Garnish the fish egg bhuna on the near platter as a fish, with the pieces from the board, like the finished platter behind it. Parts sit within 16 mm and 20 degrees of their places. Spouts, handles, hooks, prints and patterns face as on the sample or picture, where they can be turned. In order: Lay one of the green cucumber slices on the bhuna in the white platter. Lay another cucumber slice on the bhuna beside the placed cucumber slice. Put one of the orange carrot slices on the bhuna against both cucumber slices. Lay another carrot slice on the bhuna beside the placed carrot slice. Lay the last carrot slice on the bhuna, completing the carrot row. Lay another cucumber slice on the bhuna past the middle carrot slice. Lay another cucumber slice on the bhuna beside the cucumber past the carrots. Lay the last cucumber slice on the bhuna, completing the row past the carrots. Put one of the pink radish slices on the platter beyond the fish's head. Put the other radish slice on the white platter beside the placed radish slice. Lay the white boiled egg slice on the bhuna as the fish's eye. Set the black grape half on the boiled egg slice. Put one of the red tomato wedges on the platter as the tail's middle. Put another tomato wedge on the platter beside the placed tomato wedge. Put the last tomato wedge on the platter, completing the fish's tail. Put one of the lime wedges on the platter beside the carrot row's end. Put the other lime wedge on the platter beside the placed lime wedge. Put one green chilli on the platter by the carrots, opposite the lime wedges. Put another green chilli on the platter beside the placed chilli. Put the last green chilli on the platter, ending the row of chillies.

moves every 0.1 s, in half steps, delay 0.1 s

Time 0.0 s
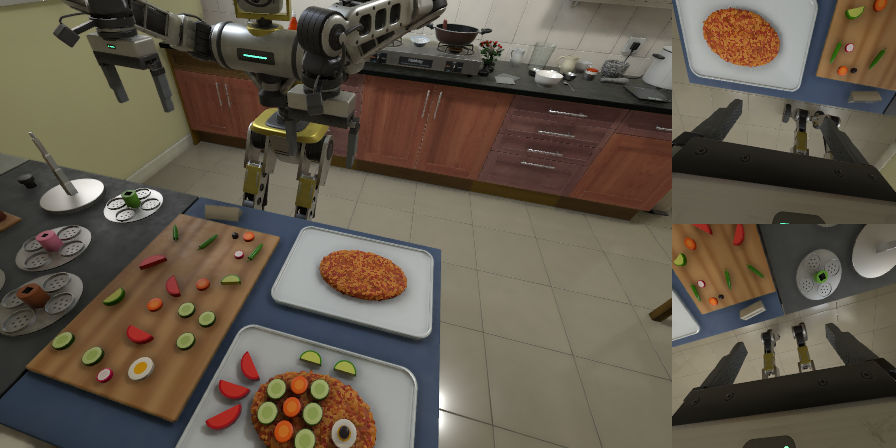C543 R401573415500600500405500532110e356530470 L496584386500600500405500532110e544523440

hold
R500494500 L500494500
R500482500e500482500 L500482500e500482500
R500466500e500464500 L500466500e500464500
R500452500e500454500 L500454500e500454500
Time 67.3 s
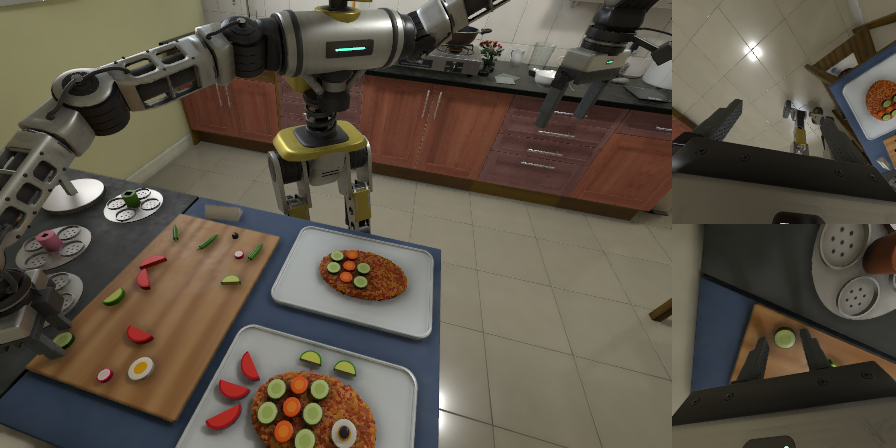C543 R385639315501600500462500593045e401558380 L618565401500600500409500458110e616504473

hold
hold
R500500500498500500483
hold
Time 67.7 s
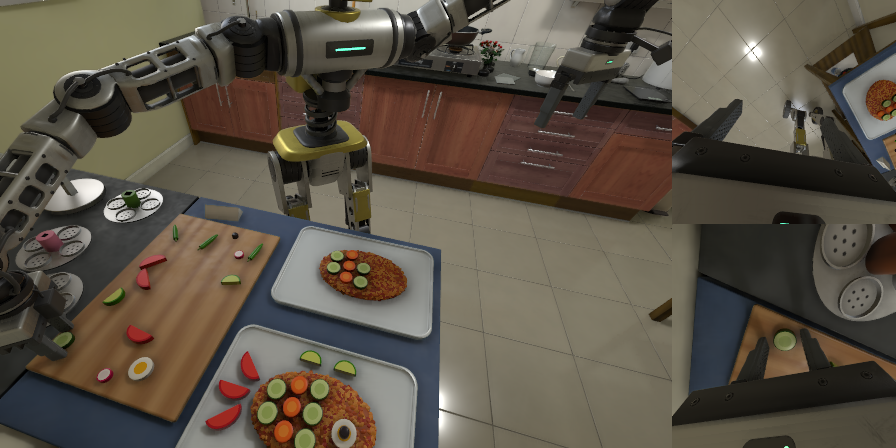C543 R385639315500600500462500593045e401558380 L618565401500600500409500458110e616504473

hold
hold
R500498500
R500488500
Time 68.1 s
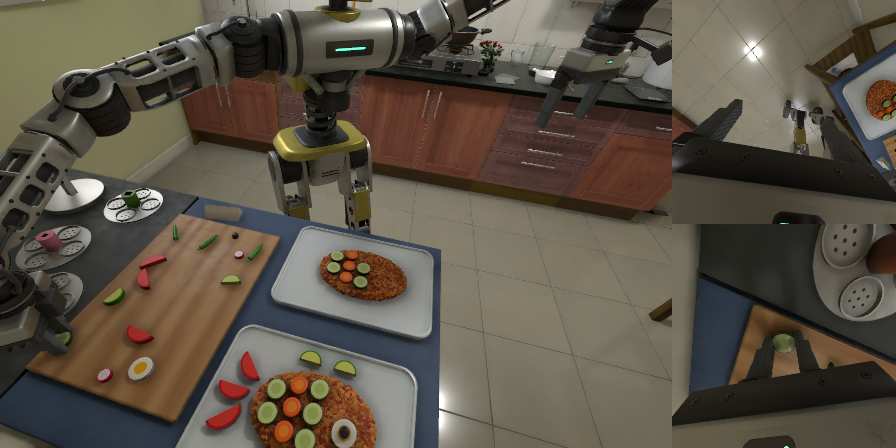C543 R385640315500600500462501593028e401558380 L618565401500600500409500458110e616504473

R500474500
R500462500
R500458500
R498472500
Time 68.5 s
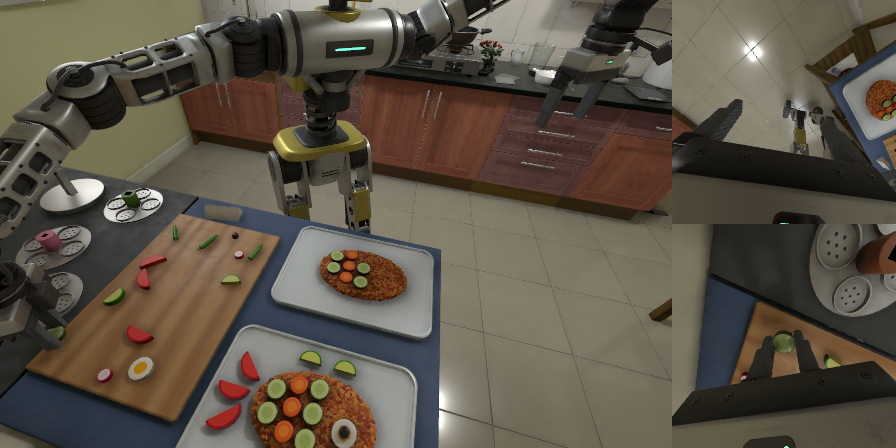C543 R385633315500600499462501593028e399556382 L618565401500600500409500458110e616504473

R500490500
hold
hold
R519490508
R540480515502498500500
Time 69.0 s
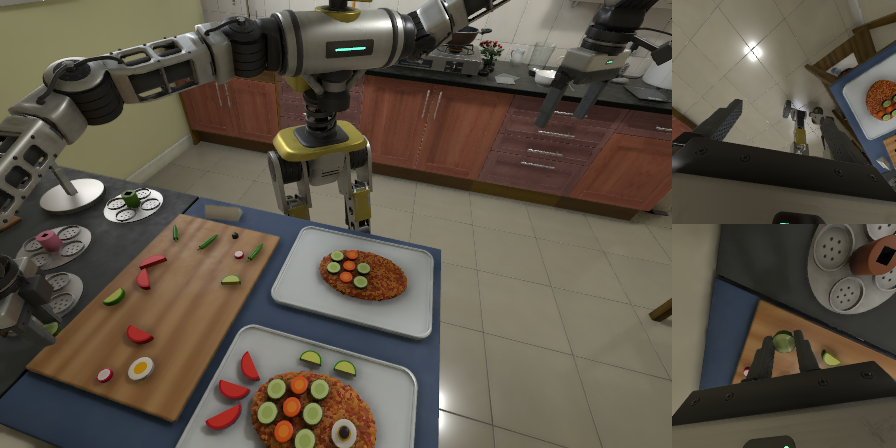C543 R385631315500600499462501593028e398554382 L618565401500600500409500458110e616504473

R561474523502496500500
R576474527500496500500
R589482534500496500500
R599492536500496500500
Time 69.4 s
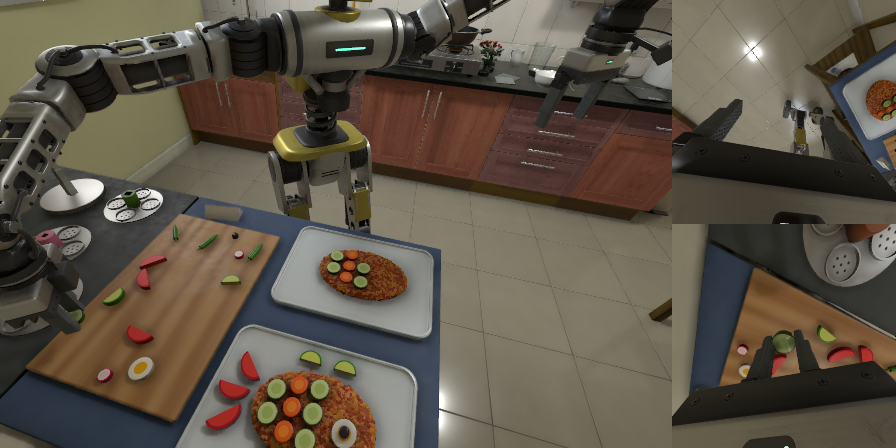C543 R397626319500600500460500592028e393550388 L618565401500600500409500458110e616504473

R603500538
R603502538502498500500
R603500538502496498500
R605500538500496498500
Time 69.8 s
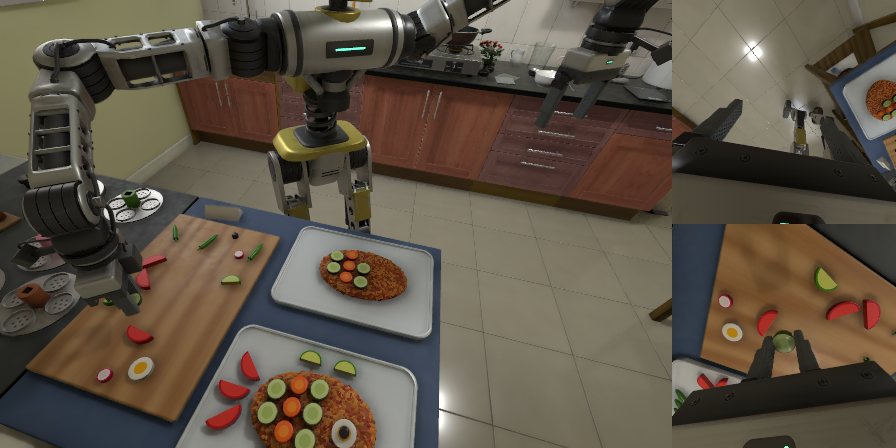C543 R419625327499600500458500591028e391549391 L618565401500600500409500458110e616504473

R603500538500496500500
R603502538
R603502538502498498500e524504467
R601500538500496498500
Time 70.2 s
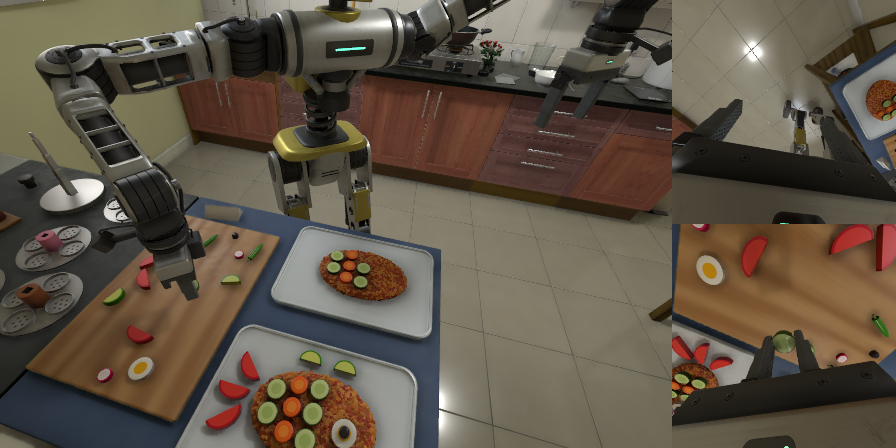C543 R441625335499600500456500590028e394551387 L618565401500600500409500458110e616504473

R601498538500496500500
R602500540
R603500538502498500500
R603500538500496498500
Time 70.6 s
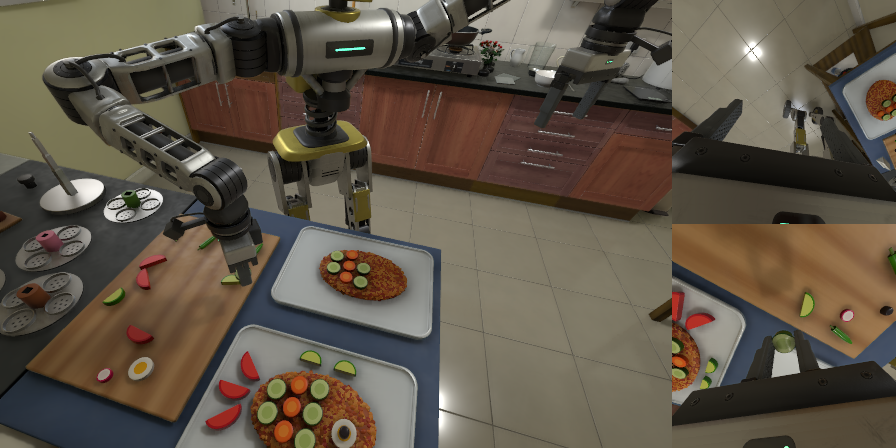C543 R464625344500600500454500589028e402553378 L618565401500600500409500458110e616504473

R603500538500496498500
R601500538500496500500e575512453
R603500536e581512456
R603500536500496500500e586514461
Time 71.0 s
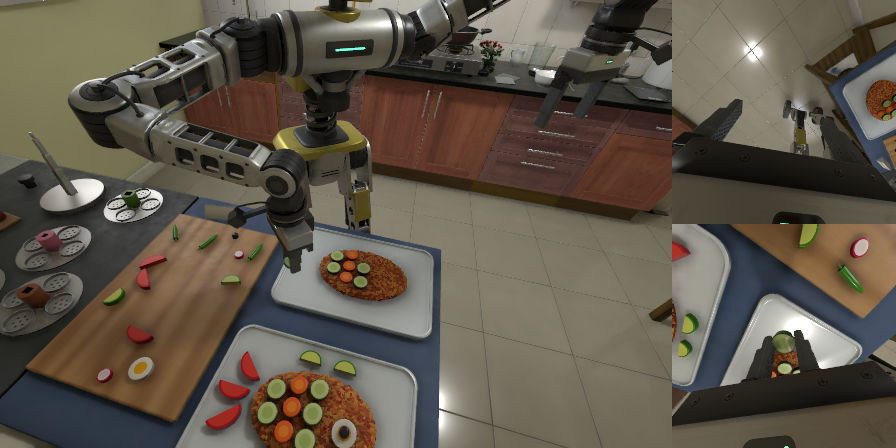C543 R486625352500600500451500587028e417557367 L618566401500600500409500458110e616504473

R601500538e593512467
R599502538500496500500
R595508535
R584514532500498498500
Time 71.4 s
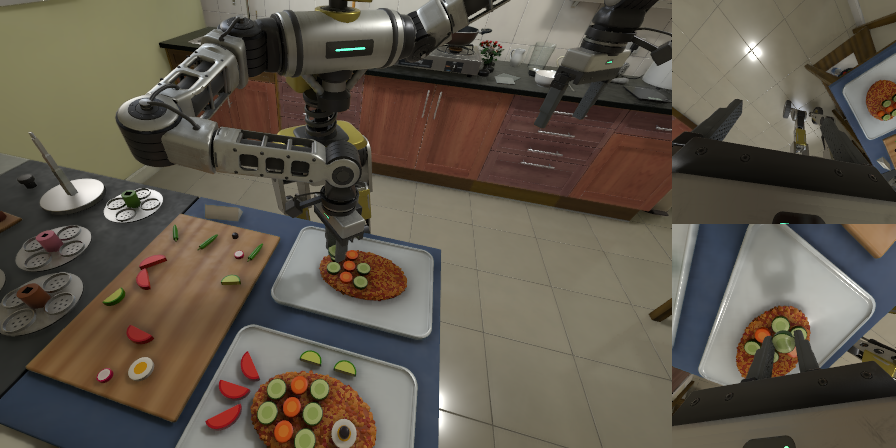C543 R508625360499600500449500586028e437560360 L618566401500600500409500458110e616504473

R567524524500496498500
R549532518
R525536509
R508532501
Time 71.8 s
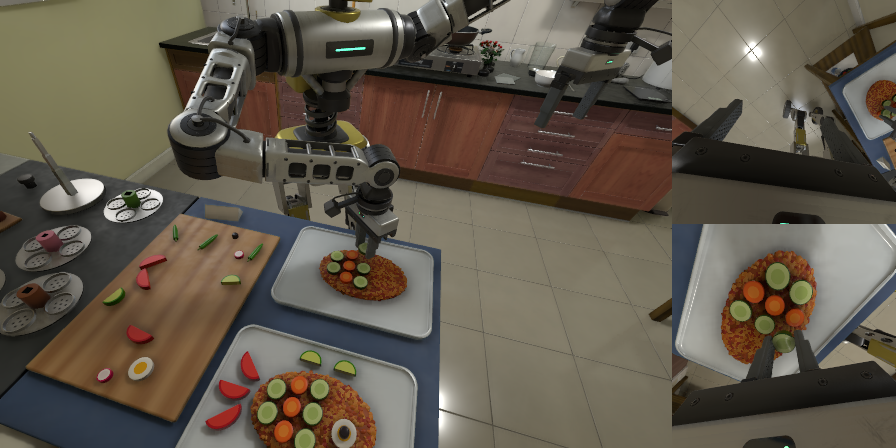C543 R523630366500600500447500585028e453564359 L618565401500600500409500458110e616504473

R500524500
R500516500500498500508
R500508500
hold
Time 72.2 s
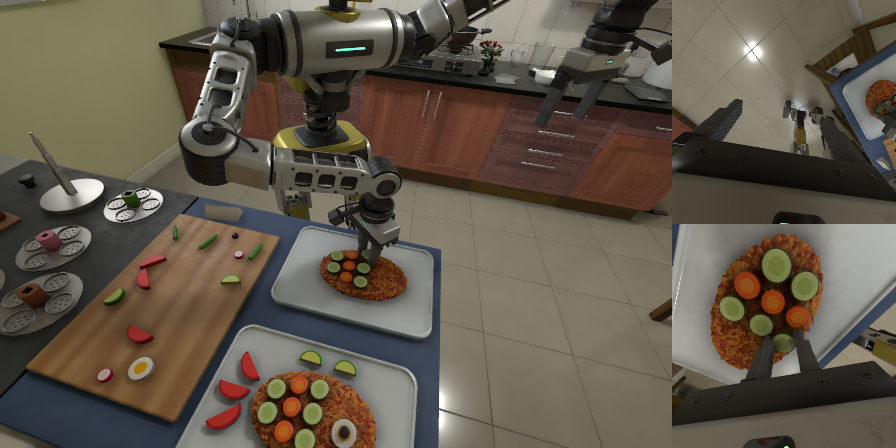C543 R525636366500600500447500585037e454567360 L618565401500600500409500458110e616504473

hold
hold
hold
R500486500
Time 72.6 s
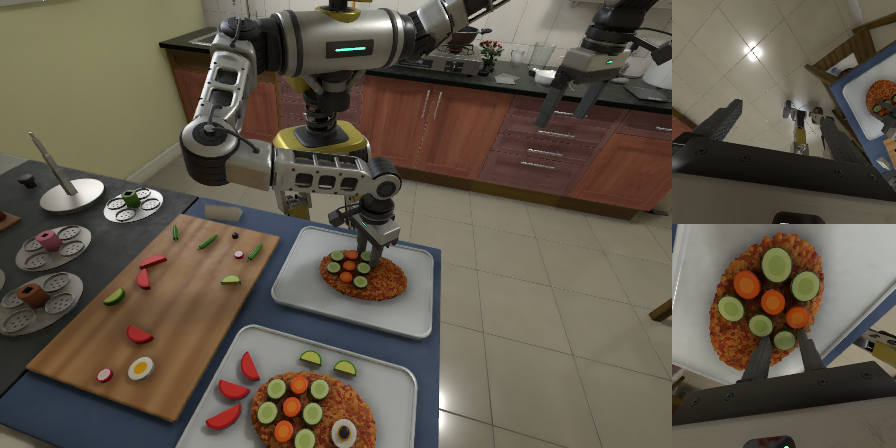C543 R525636366500600500447500585036e454567360 L618565401500600500409500458110e616504473

R496470500500502500500
R482460500500506500500
R464460500500512500500
R438466501500514500500
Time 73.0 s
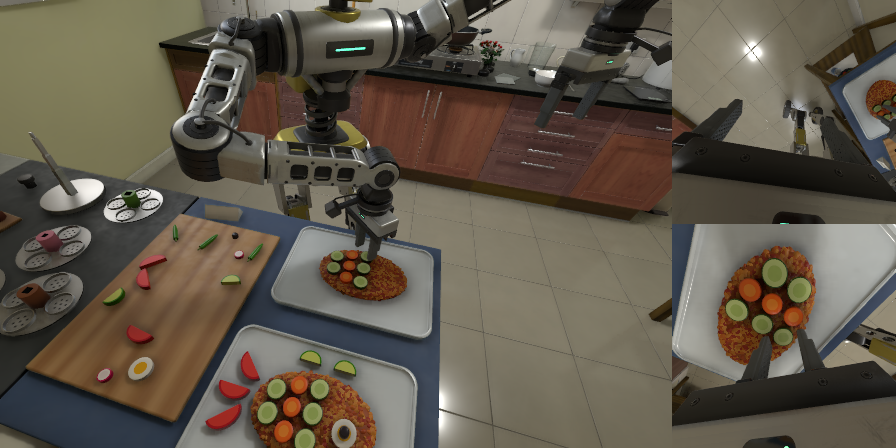C543 R522629366500600500449500586036e452565359 L618566401500600500409500458110e616504473

R420476502500514500500
R405488501500512500500
R400496502500512500500
R398500502502514500500
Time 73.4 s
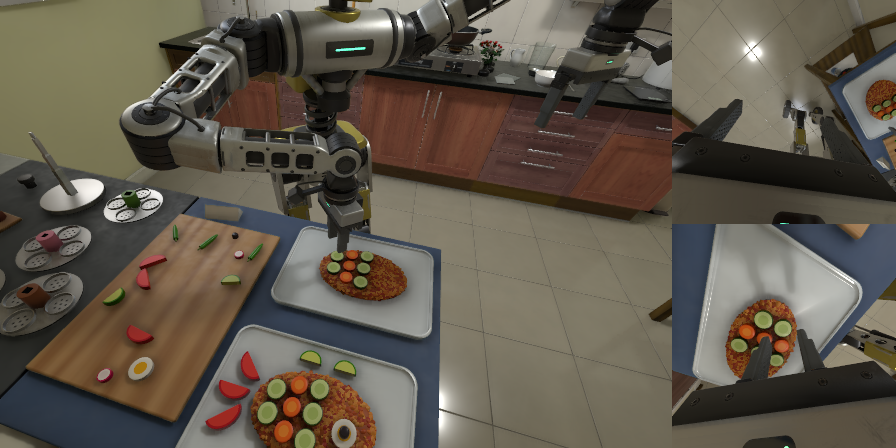C543 R504625367500600499458501591036e435561361 L618566401500600500409500458110e616504473

R398500502502514500500
R396500503500512502500
R396502505500512502500
R398502504500514502500
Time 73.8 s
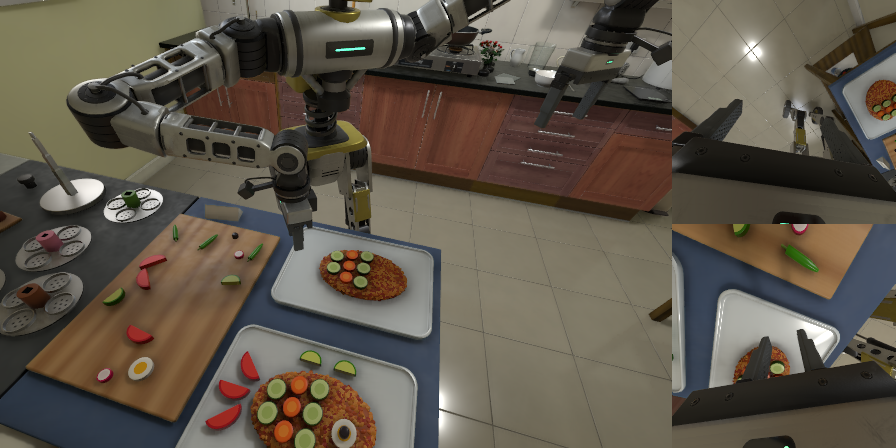C543 R481625367500600500467500595036e413558370 L618565401500600500409500458110e616504473

R400504502500514500500
R403510502500514500500
R413514500500512502500
R432520502500512502500
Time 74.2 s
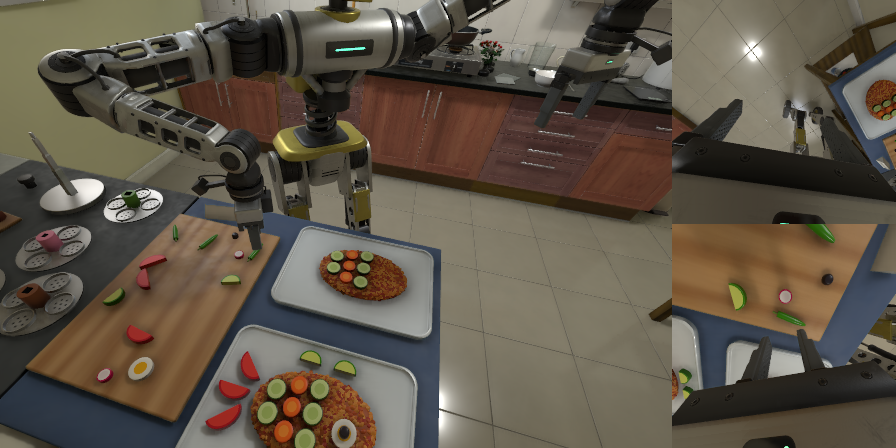C543 R460626368500600500478500597036e395552386 L618565401500600500409500458110e616504473

R450522502500514500500
R470520500500512500500
R488516499500508500500
R496510500500506500500
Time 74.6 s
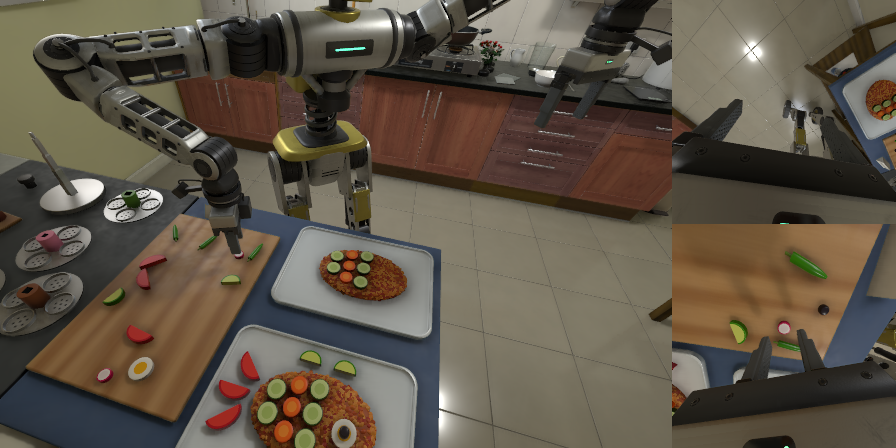C543 R450631368500600500486500599036e389549395 L618565401500600500409500458110e616504473

hold
hold
hold
R502522500
R502544500
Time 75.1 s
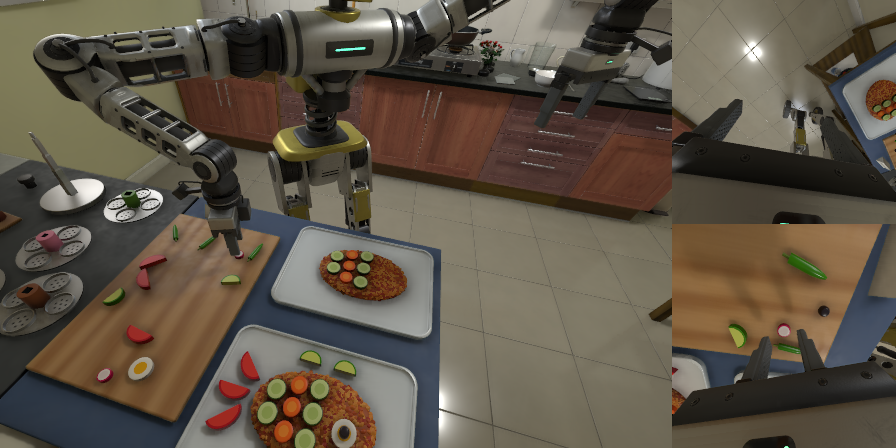C543 R450632368500600500488500599036e389549395 L618565401500600500409500458110e616504473

R500540500
R500524498
R500510500
hold
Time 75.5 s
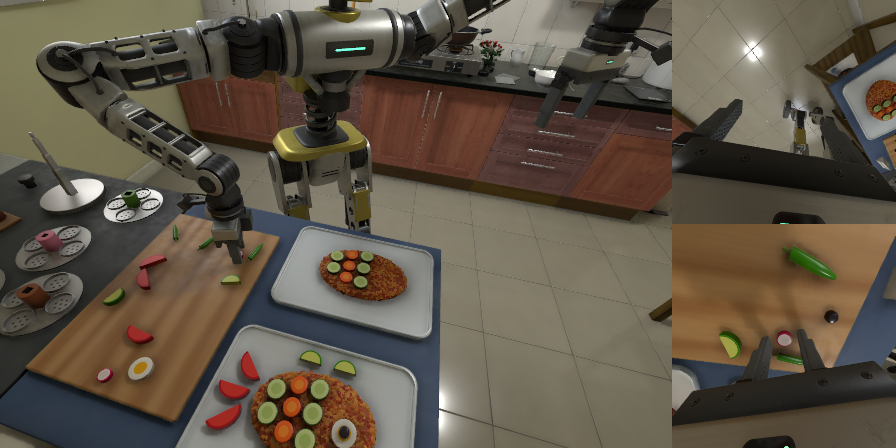C543 R450639368500600500488500599036e390551392 L618565401500600500409500458110e616504473

hold
R500500500500500500481
hold
hold
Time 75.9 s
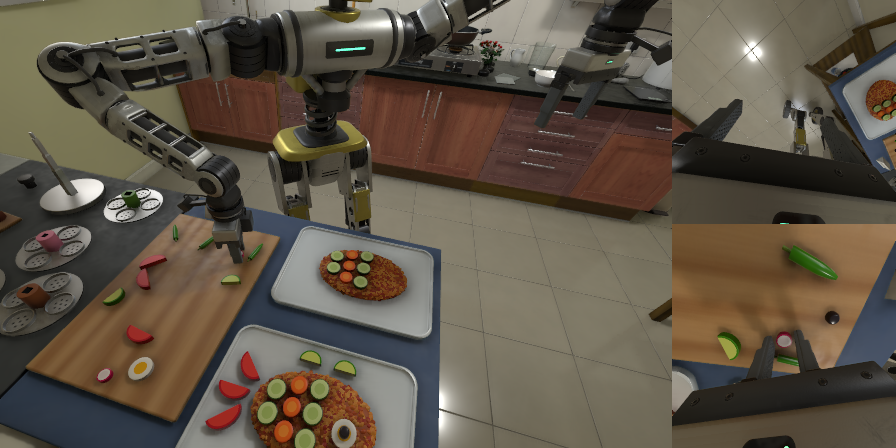C543 R450639368500600500488500599020e390551392 L618565401500600500409500458110e616504473

hold
R500498500
R500488500
R500474500
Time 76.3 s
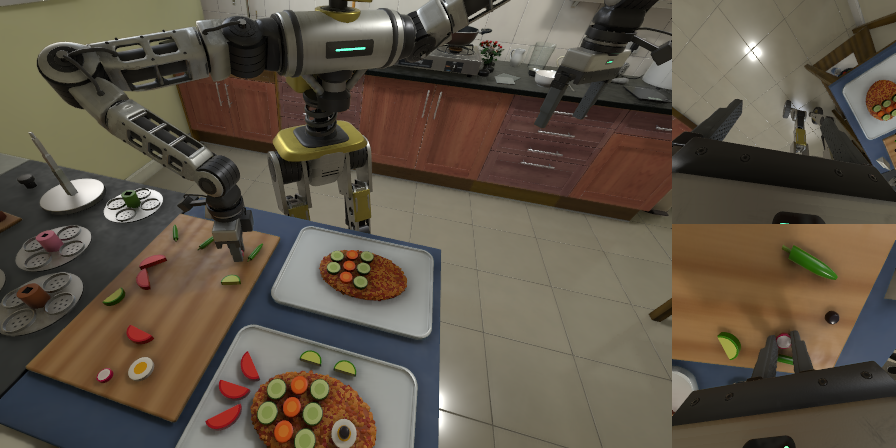C543 R450639368500600500488500599020e390551392 L618565401500600500409500458110e616504473

R500462500
R500458500
R500472500
R500490500
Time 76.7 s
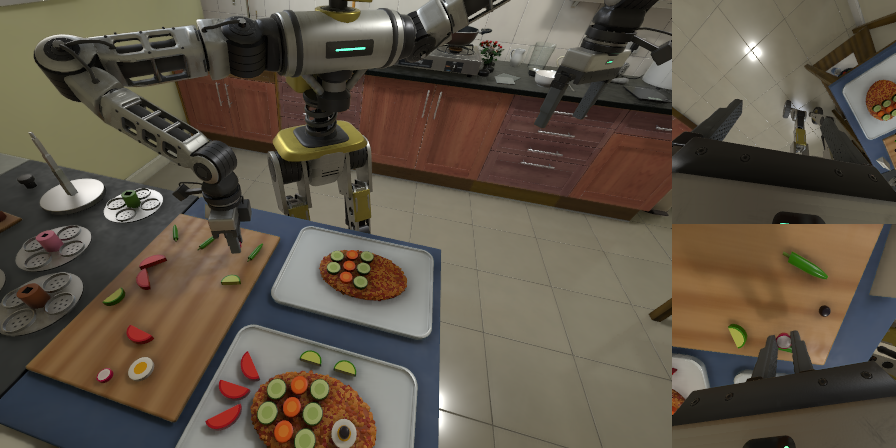C543 R450631368500600500488500599020e389549395 L618565401500600500409500458110e616504473

hold
hold
R517490494
R539480485
R558476477500502502500
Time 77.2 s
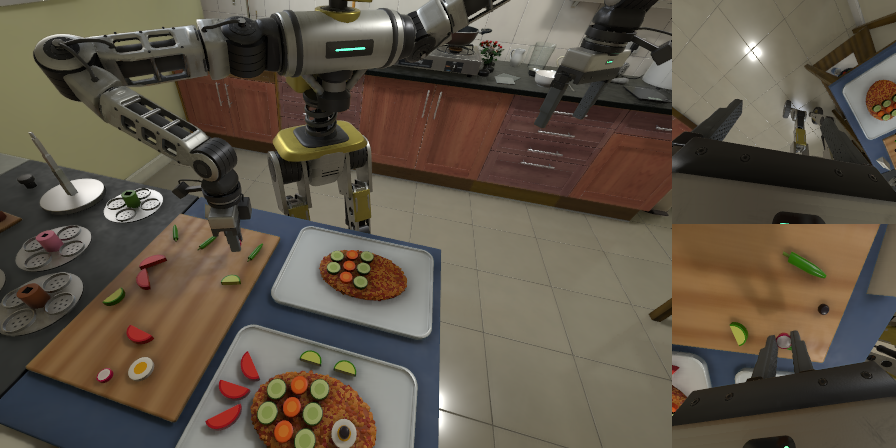C543 R452630368500600500488500599020e389549394 L618565401500600500409500458110e616504473

R571476473e547518436
R585484470500502500500e564516426
R592492465
R596498464500502500500
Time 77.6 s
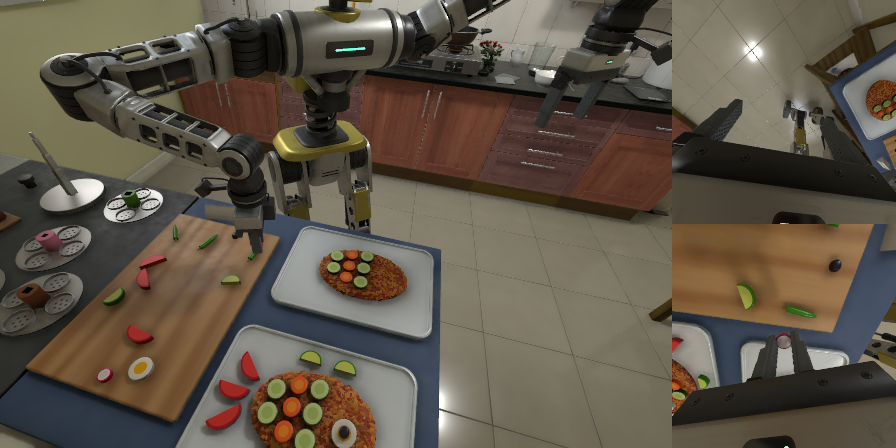C543 R467625362500600500489500599020e399553381 L618566401500600500409500458110e616504473

R598500464500504500500
R598500464
R596500464500502498500
R597500466500502498500
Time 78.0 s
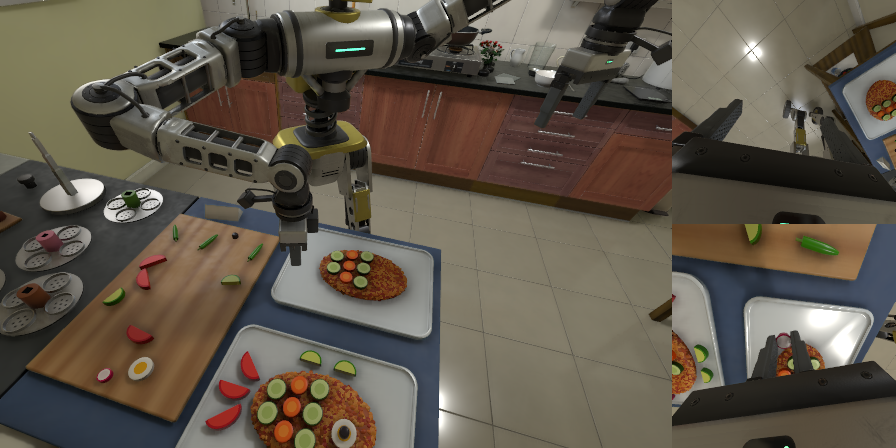C543 R488625354499600500491500600020e418558367 L618565401500600500409500458110e616504473

R597500466
R596500464500502500500
R596500462
R598500464498502498500
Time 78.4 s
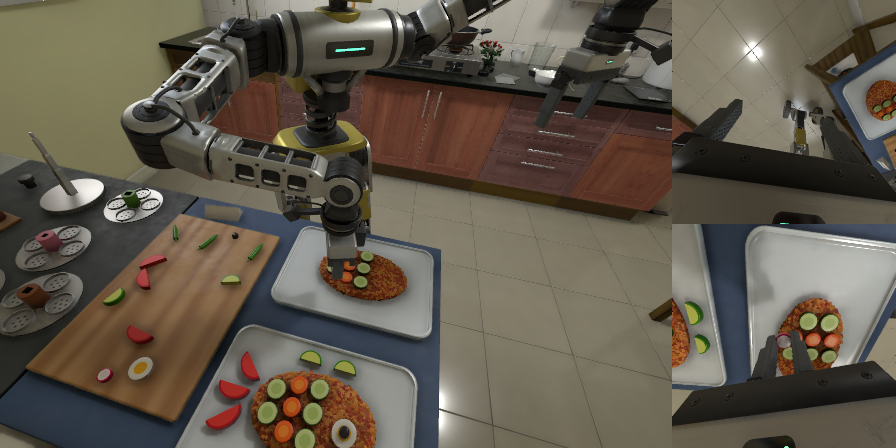C543 R509625346499600501493499600020e439560360 L618565401500600500409500458110e616504473

R598500464498502498500
R596502464
R594506464498502500500
R585520468
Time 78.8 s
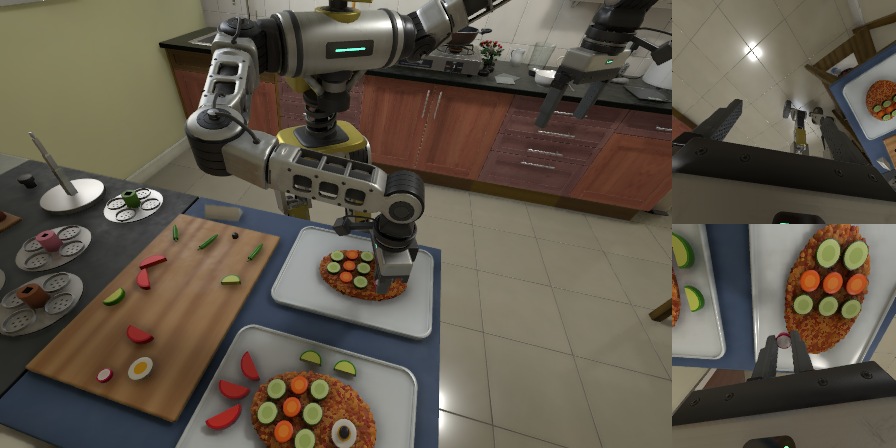C543 R530625339500600501494499600020e462561359 L618565401500600500409500458110e616504473

R573534471498502498500
R550546478
R531550486
R513544492
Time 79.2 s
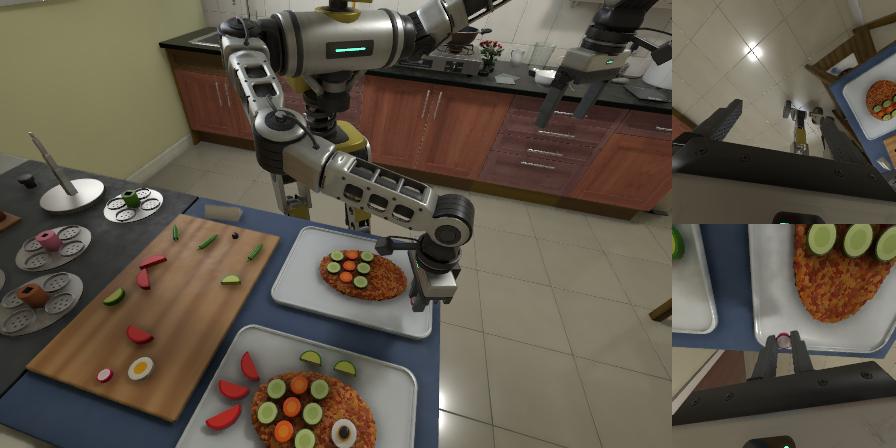C543 R546632333500600501496499600020e483564365 L618566401500600500409500458110e616504473

R504536498500502500500
R500524498
R500516498500500500507
hold
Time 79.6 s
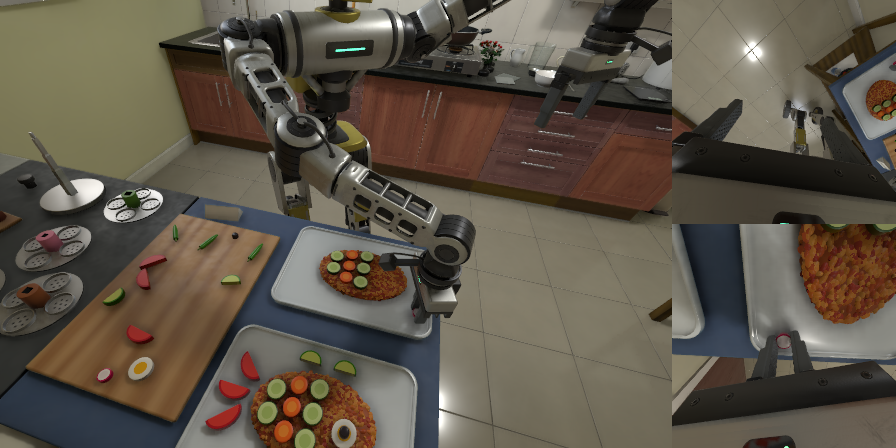C543 R548639332500600501497499600020e488567369 L618565401500600500409500458110e616504473

R498502500
hold
hold
hold
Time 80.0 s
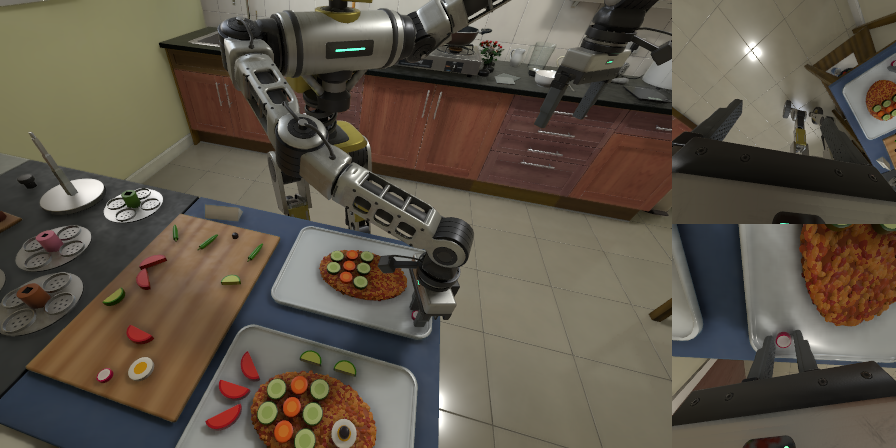C543 R548640332500600500496500600027e488568369 L618565401500600500409500458110e616504473

hold
R500484500
R498468498
R487452495
R471446493500500500509
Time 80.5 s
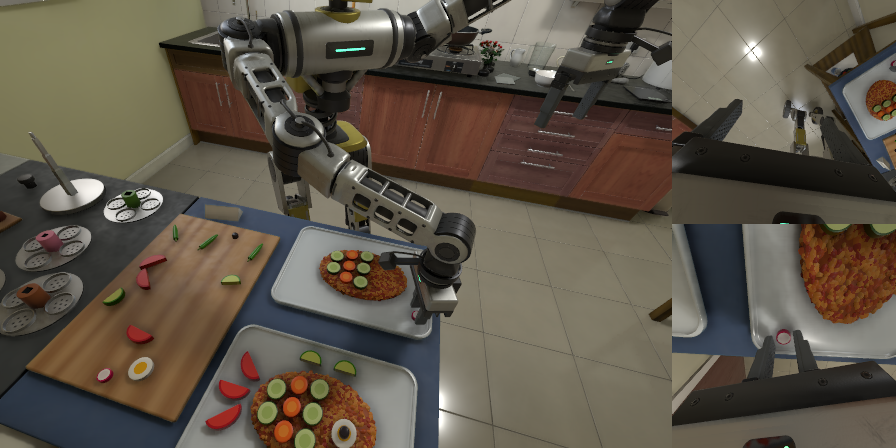C543 R548637332500600500496500600027e487566368 L618565401500600500409500458110e616504473

R446448486
R421458483500500500500
R403476478
R392490477
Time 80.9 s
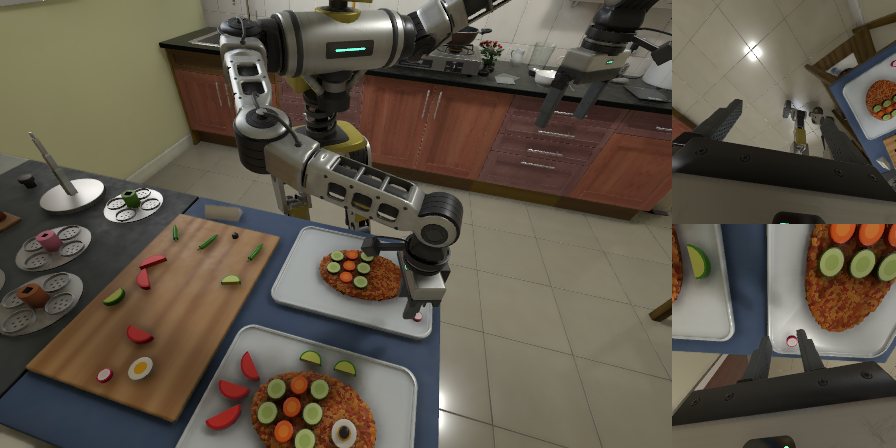C543 R537626329500600500496500600036e472561361 L618566401500600500409500458110e616504473

R390498475
R390500475
R390502475
R390502475
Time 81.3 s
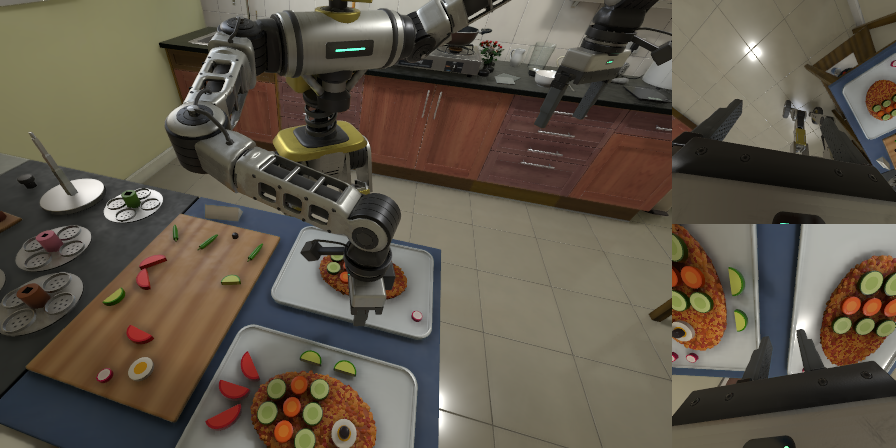C543 R513625324500600500496500600036e450560358 L618565401500600500409500458110e616505473

R392500475
R392500475
R390500475
R390500475
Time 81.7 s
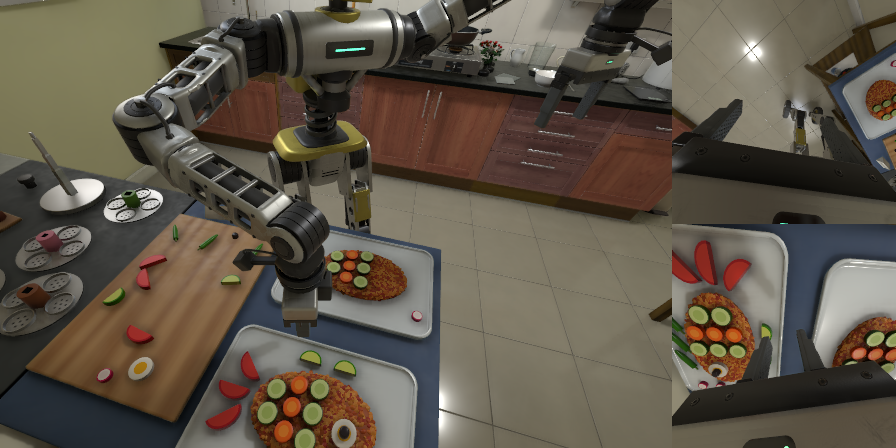C543 R489625319500600500496500600036e432559361 L618565401500600500409500458110e616504473

R390500475e439486526
R390500475e447486525
R390500473e455492524
R392500475e459496525
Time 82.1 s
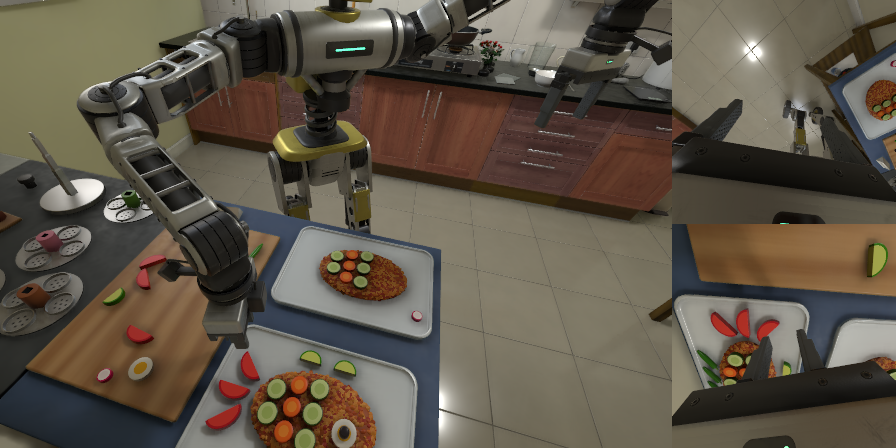C543 R465625313500600500496500600036e418557367 L618565401500600500409500458110e616504473

R390502475e464494522
R390500475e472492517
R390500475
R392504475
